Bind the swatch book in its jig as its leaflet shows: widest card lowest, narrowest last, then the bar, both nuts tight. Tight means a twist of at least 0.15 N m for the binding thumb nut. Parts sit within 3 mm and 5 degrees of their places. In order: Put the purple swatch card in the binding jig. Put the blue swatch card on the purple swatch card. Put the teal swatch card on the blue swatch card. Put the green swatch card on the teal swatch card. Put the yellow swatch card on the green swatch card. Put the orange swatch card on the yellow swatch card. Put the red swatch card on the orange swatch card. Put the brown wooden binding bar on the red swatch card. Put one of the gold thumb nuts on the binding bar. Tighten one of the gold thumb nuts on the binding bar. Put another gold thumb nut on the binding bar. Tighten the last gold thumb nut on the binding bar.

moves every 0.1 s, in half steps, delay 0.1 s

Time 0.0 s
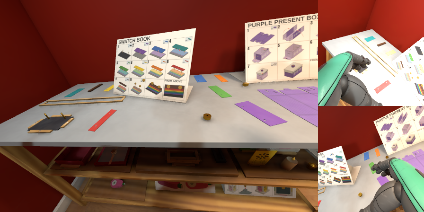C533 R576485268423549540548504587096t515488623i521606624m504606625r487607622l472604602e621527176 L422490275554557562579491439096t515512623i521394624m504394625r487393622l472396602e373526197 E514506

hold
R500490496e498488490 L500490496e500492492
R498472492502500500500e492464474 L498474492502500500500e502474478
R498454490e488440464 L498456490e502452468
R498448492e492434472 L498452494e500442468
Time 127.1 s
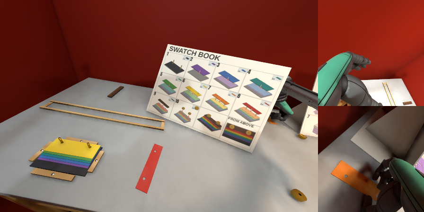C535 R655576356500600500599500489020t517522607i517571607m506543575r490540566l479539559e614529274 L416480215521537591598489482096t515512623i521394624m504394625r487393622l472396602e409535134 E480514

Rt500498500i500499500
R500500500t500500499i501497499m500500499r500500499
R500494500t500503498i501495498m500500497r500500497l500500498
R500484500t500505498i501494498
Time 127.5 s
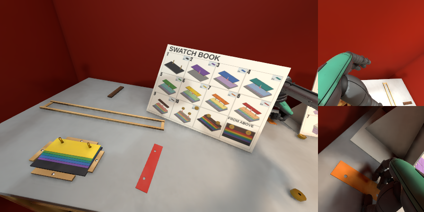C535 R655576356500600500599500489018t517523607i517569607m506543575r490540566l479539559e614529274 L416480215521537591598489482096t515512623i521394624m504394625r487393622l472396602e409535134 E480514

R500476500m500500497r500500497l500500497
R500472500t500506498i501493498m500500497r500500497
R500474500m500500497l501500498
R500482500m500500497r499500497l501501498
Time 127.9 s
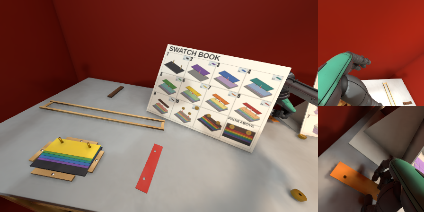C535 R655572356500600500599500489018t517524607i517569607m506543571r491540562l479540556e614528274 L416480215521537591598489482096t515512623i521394624m504394625r487393622l472396602e409535134 E480514

hold
Rm500500497r500500497l500500498
Rm500500497r500501497l500500498
R500498498
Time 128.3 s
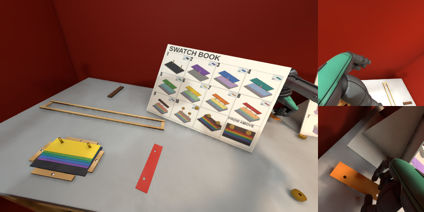C535 R655570356500600500599500489018t517524607i517569608m506543567r490540560l479540554e614528274 L416480215521537591598489482096t515512623i521394624m504394625r487393622l472396602e409535134 E480514

R500482498500494502500m500501497l500501498
R498460496498484504500
R492426494496470506500r500501499l500501499
R484398495494460508500
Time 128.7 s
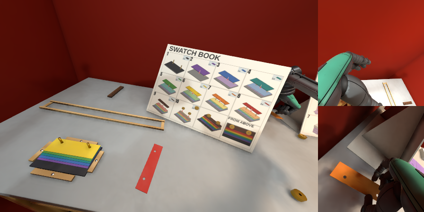C535 R655566355498600499600502494018t517524607i517569608m506544564r490541557l479541552e615527273 L416480215521537591598489482096t515512623i521394624m504394625r487393622l472396602e409535134 E480514

R470382502495452510500
R456382506494450508500m500501499r499501499
R443386513494450508500
R431392518494450506500e477452517
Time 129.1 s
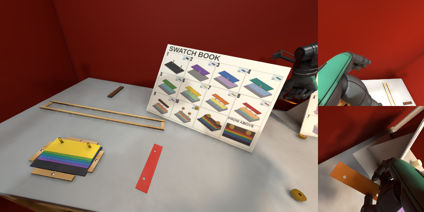C535 R649543355493600494596508527018t517524607i517569608m506545563r490542556l478541551e615522272 L416480215521537591598489482096t515512623i521394624m504394625r487393622l472396602e409535134 E480514

R419400522496452506500e471448522
R411406525496454506500e463450524
R403416525496454504500e461454526
R397420525498454504500
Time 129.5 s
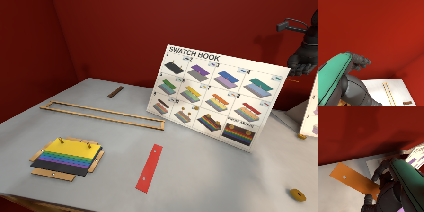C535 R633522358492599488580513558018t517524607i517569608m506545562r490542556l478542551e608513276 L416480215521537591598489482096t515512623i521394624m504394625r487393622l472396602e409536134 E480514

R393428522498454504500
R389432518498454502500
R387436514500452502500
R384438510502452504500
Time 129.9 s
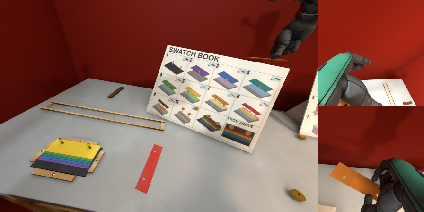C535 R610506361495599484556516581018t517524607i517569608m506545562r490542556l478542551e599504281 L416480216521537591598489482096t515512623i521394624m504394625r487393622l472396602e409536134 E480514

R384442502502450504500e464468508
R382446496504446504500e470472504
R379452488504444504500e474480503
R379462484504442504500e478488505
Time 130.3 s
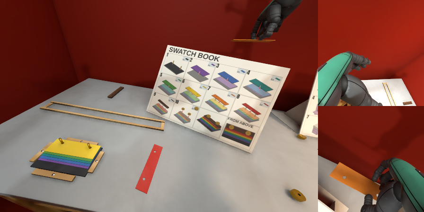C535 R585494361500599485522515596018t517524607i517569608m506545562r490542556l478542551e592498282 L416480216521537591598489482096t515512623i521394624m504394625r487393622l472396602e409536134 E480514

R379472478504440504500e486494505
R378480472504438506500
R380492466504436506500
R382506464504434506500
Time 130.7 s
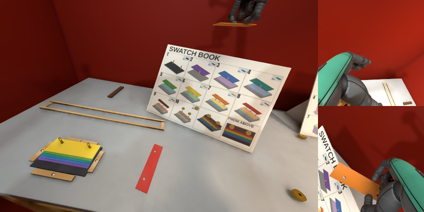C535 R560487355504599489478512597018t517524607i517569608m506545562r490542556l478542551e588496283 L416480215521537591598489482096t515512623i521394624m504394625r487393622l472396602e409535134 E480514

R388520462502432506500e503520512
R392530458500432506500e503522514
R396542455500432506500e505528514
R397550453500432508500
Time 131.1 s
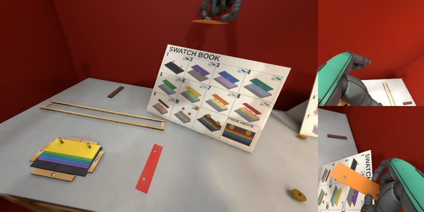C535 R536491346506600493435509575018t517524607i517569608m506545562r490542556l478542551e588500286 L416480216521537591598489482096t515512623i521394624m504394625r487393622l472396602e409536134 E480514

R401560453500432508500
R405564453500434506500
R409568453498434506500
R409570451498434506500e481534525
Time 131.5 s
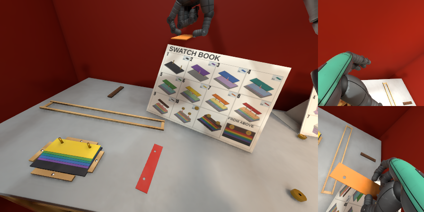C535 R516502335505600497407505535018t517524607i517569608m506545562r490542556l478542551e587507290 L416480215521537591598489482096t515512623i521394624m504394625r487393622l472396602e409535134 E480514

R409574451498436506500e475530525
R411576451498436504500
R411578451498436504500
R409578453500436502500
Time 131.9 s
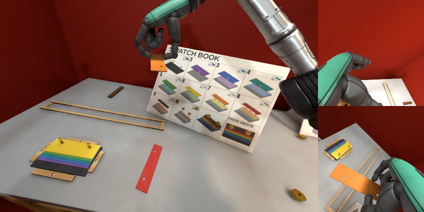C535 R498517323503600499401503488018t517524607i517569608m506545562r490542556l478542551e580513296 L416480215521537591598489482096t515512623i521394624m504394625r487393622l472396602e409536134 E480514

R409578453500438502500
R409576453498438502500e421526526
R409576453498438502500
R409576453498438500500
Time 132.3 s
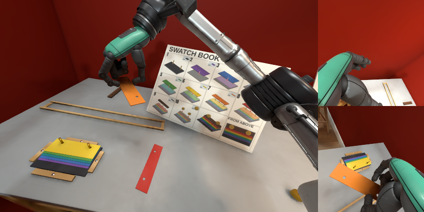C535 R479533312502600499417502445018t517524607i517569608m506545562r490542556l478542551e566520301 L416480216521537591598489482096t515512623i521394624m504394625r487393622l472396602e409536134 E480514

R409576453498438500500
R411574453500440502500e392526500
R416570454500444502500e395520489
R424564460500450502500e399518481
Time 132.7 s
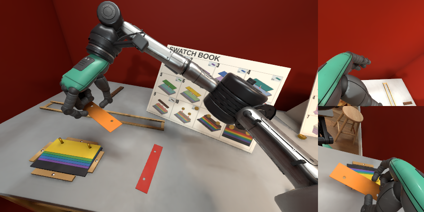C535 R460549301502600499449501414018t517524607i517569608m506545562r490542556l478542551e544527302 L416480216521537591598489482096t515512623i521394624m504394625r487393622l472396602e409536134 E480514

R438552467500458502500
R453540474500468502500
R467528484502478500500
R479516489502486500500e471494487
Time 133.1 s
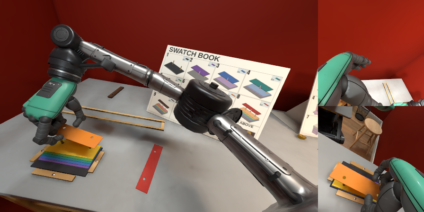C535 R447561294502600499479500402018t517524607i517569608m506545562r490542556l478542551e525531297 L416480216521537591598489482096t515512623i521394624m504394625r487393622l472396602e409536134 E480514

hold
hold
hold
hold
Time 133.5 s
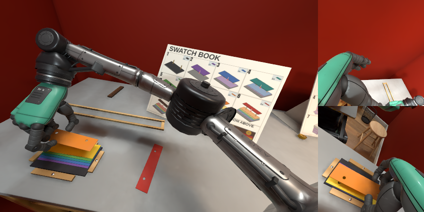C535 R444563292502600500485500401018t517524607i517569608m506545562r490542556l478542551e522529295 L416480215521537591598489482096t515512623i521394624m504394625r487393622l472396602e409535134 E480514

R500504500500500496500
R498508500498498492500e483492489
R498510500497496490500e475488487
R498508500499496488500e475488483
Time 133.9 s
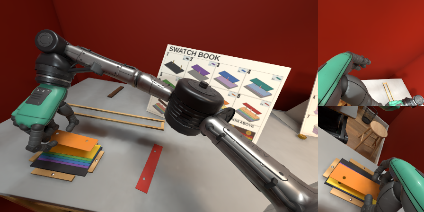C535 R444564292504600499485500401018t517524607i517569608m506545562r490542556l478542551e520529294 L416480215521537591598489482096t515512623i521394624m504394625r487393622l472396602e409536134 E480514

R500510500499498490500e477494489
R500504500500500494500e486492493
R500502500500500496500
hold
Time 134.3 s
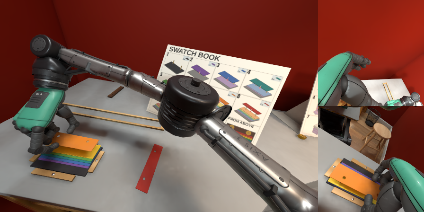C535 R444566292511599499487500401018t517524607i517569608m506545562r490542556l478542551e516527291 L416480215521537591598489482096t515512623i521394624m504394625r487393622l472396602e409536134 E480514

hold
hold
R502504500
R502506498
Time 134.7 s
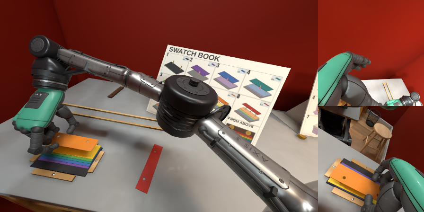C535 R444566292512599499487501401018t517524607i517569608m506545562r490542556l478542551e515527291 L416480216521537591598489482096t515512623i521394624m504394625r487393622l472396602e409536134 E480514

R500506498
R500504498
R500504500
hold
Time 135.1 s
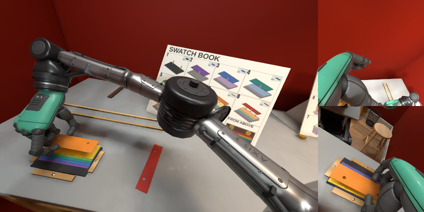C535 R444568292512599499487501401018t517524607i517569608m506545562r490542556l478542551e515528291 L416480216521537591598489482096t515512623i521394624m504394625r487393622l472396602e409536134 E480514

R502502500t501506499r500501500
R502502500
R500502500
R500502498
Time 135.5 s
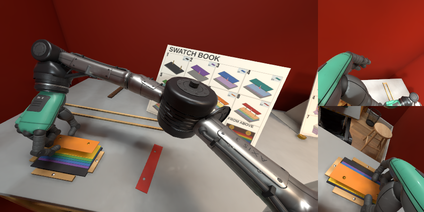C535 R445568292512599499487501401019t517523607i517568608m506545562r490543556l478542551e516528291 L416480216521537591598489482096t515512623i521394624m504394625r487393622l472396602e409536134 E480514

R500502498
R500502500
hold
hold
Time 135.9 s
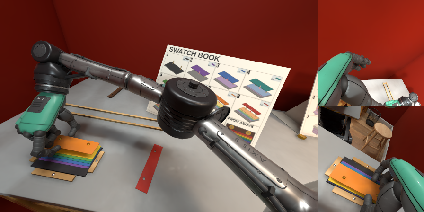C535 R444569292512599499487501401019t518523608i517568608m506545562r490543556l478542551e516528291 L416480216521537591598489482096t515512623i521394624m504394625r487393622l472396602e409536134 E480514

hold
R502500500500500498500
hold
R502502500
R502504502
R500504502
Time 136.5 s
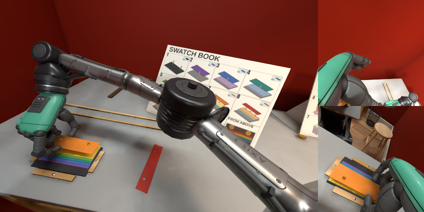C535 R445569292513599499487501401019t517523608i517568608m506545562r490543556l478542551e515529291 L416480216521537591598489482096t515512623i521394624m504394625r487393622l472396602e409536134 E480514

R498502500
R498502498
R498504496
R500504498
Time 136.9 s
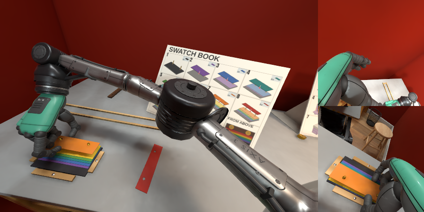C535 R444570292513599499487501401019t518523608i517568608m506545562r490543556l478542551e515529291 L416480216521537591598489482096t515512623i521394624m504394625r487393622l472396602e409536134 E480514

R504502498
R504504500
R502508502
R500510502498500498500
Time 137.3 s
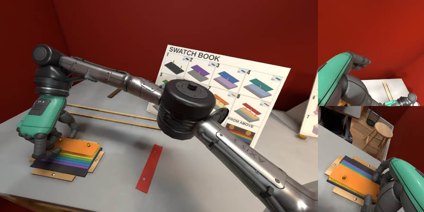C535 R445571292513599499487501401019t517523608i517568608m506545562r490543556l478542551e516529291 L416480216521537591598489482096t515512623i521394624m504394625r487393622l472396602e409536134 E480514

R500510500t501505498i501495498
R500506500t500502499i500498499
Rt500499500i500501500
Rt500498500
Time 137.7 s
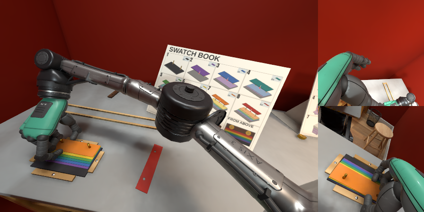C535 R444572292514599498487500401019t517523607i517568608m506545562r490543556l478542551e515531291 L416480216521537591598489482096t515512623i521394624m504394625r487393622l472396602e409536134 E480514

Rt500497500i500502500
Rt499497500i499505500m500499504r500499502l500499502
Rt499498499m500499506r500500504l500499503
Rr500499504l501497504
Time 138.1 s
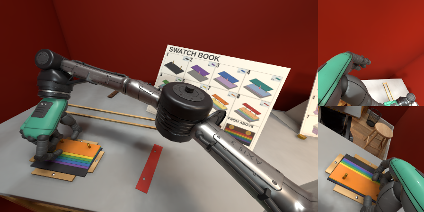C535 R444572292514599498487500401022t517520607i517571608m506545563r490543557l478541552e515531291 L416480216521537591598489482096t515512623i521394624m504394625r487393622l472396602e409536134 E480514

R500498500t500500499m500500506r500497504l501499505
R500496500m500500506r500497504l500500503
R500492500m500499505r500499505l500500503
R500482498
